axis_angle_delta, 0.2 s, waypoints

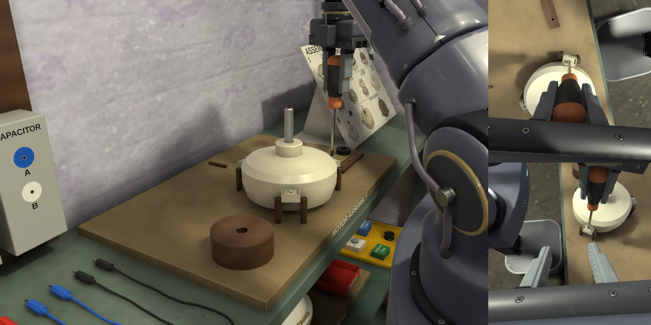R 330 -342 277, 1 70 -71, 100 0 1, 46. L 383 -213 231, 0 0 -100, -93 36 0, 29. Base. Camera 60 577 405, 53 -77 -37, -83 -56 -3

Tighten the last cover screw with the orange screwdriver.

right position: 0.0 0.0 0.0; rotation: 0.09 -1.00 0.02 0.1
left position: -0.1 0.1 -0.3; rotation: 0.00 0.00 -1.00 27.5; gripper: 0.0
base: 0.0 0.0 0.0
